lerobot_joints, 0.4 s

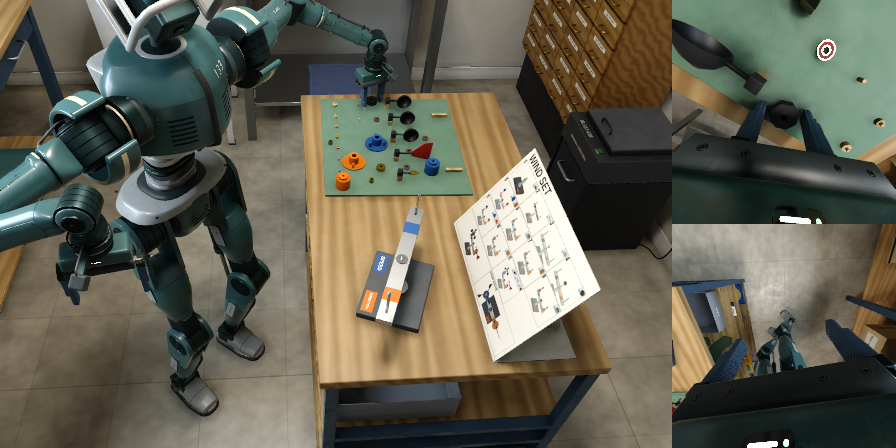R joints 136 101 -112 135 -79 113 -104, 258 -386 300, 0 -1 -100, -62 -78 1, 110. L joints 110 116 -134 69 90 -62 -71, 118 715 26, 1 1 -100, -46 -89 -1, 49. Torso joints 491. Base. Camera 927 -685 1182, -37 56 -74, 81 58 4
{"right_j1.pos": 135.9, "right_j2.pos": 101.3, "right_j3.pos": -111.8, "right_j4.pos": 134.7, "right_j5.pos": -79.3, "right_j6.pos": 112.5, "right_j7.pos": -104.3, "right_grip.pos": 100, "left_j1.pos": 110.3, "left_j2.pos": 116.4, "left_j3.pos": -134.0, "left_j4.pos": 69.1, "left_j5.pos": 90.5, "left_j6.pos": -62.3, "left_j7.pos": -71.5, "left_grip.pos": 44, "t1.pos": 491.2, "forward.pos": 0.0, "left.pos": 0.0, "turn_left.pos": 0.0}

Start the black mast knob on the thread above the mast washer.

{"right_j1.pos": 135.9, "right_j2.pos": 101.2, "right_j3.pos": -111.8, "right_j4.pos": 134.7, "right_j5.pos": -79.3, "right_j6.pos": 112.5, "right_j7.pos": -104.3, "right_grip.pos": 100, "left_j1.pos": 110.1, "left_j2.pos": 116.6, "left_j3.pos": -133.9, "left_j4.pos": 69.3, "left_j5.pos": 90.4, "left_j6.pos": -62.2, "left_j7.pos": -71.4, "left_grip.pos": 8, "t1.pos": 491.2, "forward.pos": 0.0, "left.pos": 0.0, "turn_left.pos": 0.0}
